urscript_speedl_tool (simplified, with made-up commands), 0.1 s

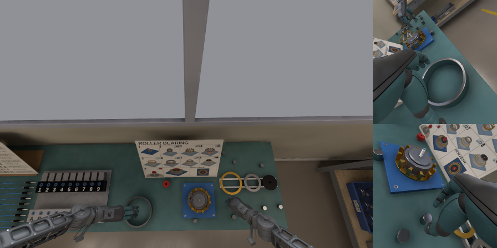R 238 976 -88, -1 100 0, -72 0 70, 23, tips 16 20 124, 15 73 126, 7 43 74, -10 40 66. L -321 932 -118, 0 100 0, -100 0 -2, 96, tips 15 30 113, 21 -123 113, 4 -123 114, -13 -124 111. Base. Head 0 69. Camera 1030, 0 93 36, 100 0 0

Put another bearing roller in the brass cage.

right: speedl(in_tool([0.005, 0.004, 0.023, -0.01, 0.04, -0.01]), a=5)
right: rq_move(193)
right: set_thumb([0.000, 0.000, 0.000])
right: set_index([0.000, 0.000, 0.000])
right: set_middle([0.000, 0.000, 0.000])
right: set_ring([0.000, 0.000, 0.000])
left: speedl(in_tool([0.000, 0.000, 0.000, 0.00, 0.00, 0.00]), a=5)
left: rq_move(0)
left: set_thumb([0.000, 0.000, 0.000])
left: set_index([0.000, 0.000, 0.000])
left: set_middle([0.000, 0.000, 0.000])
left: set_ring([0.000, 0.000, 0.000])
set_base([0.000, 0.000, 0.00])
set_head([0.00, 0.00])
